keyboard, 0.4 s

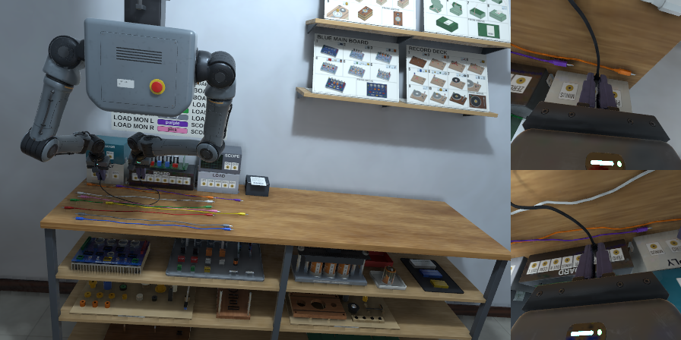R -469 654 1672, -3 91 42, -100 0 -6, 10. L -667 693 1698, -2 91 42, -100 0 -6, 10. Base. Camera 1549, 4 32 95, 99 -11 0

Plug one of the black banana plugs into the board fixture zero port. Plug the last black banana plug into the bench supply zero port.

R> x10 L> r2 w12 x10
